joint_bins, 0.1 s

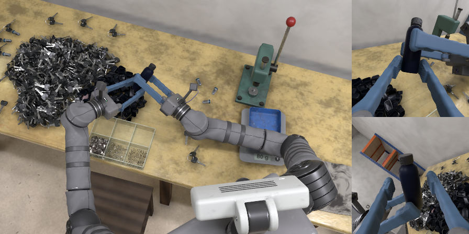R joints 24 30 -49 105 -49 -36 -34, 652 -82 975, 94 32 15, 33 -63 -71, 68. L joints 41 13 -31 74 -108 73 -84, 645 -51 947, 18 -94 -28, -98 -18 -2, 34. Camera -55 242 2303, 36 -24 -90, -50 -87 3

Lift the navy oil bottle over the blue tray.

128 128 128 128 128 128 128 58 128 128 128 128 128 128 128 50
